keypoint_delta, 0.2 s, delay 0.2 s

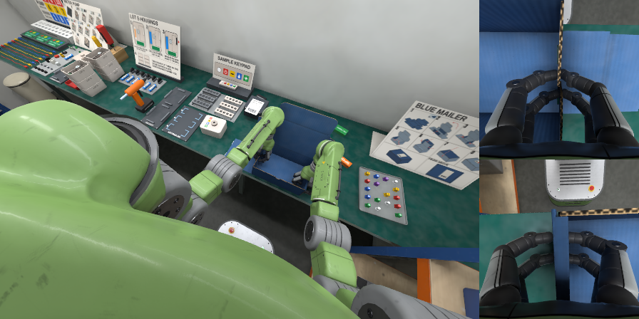R 304 758 243, -14 95 -27, -88 0 47, 13, tips 19 -15 130, 18 14 129, -18 14 129, -18 -15 130. L 103 728 399, -12 97 -21, -88 -1 47, 0, tips 18 5 145, 18 -8 140, -18 -4 142, -18 10 143. Base. Camera 763, 0 88 47, 100 0 0

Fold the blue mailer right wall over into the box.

R501509501487497499509497487t500514491i500479486m500478488r500522486 L500501501500500499500500499t500481489i500518491m500508496r500490496
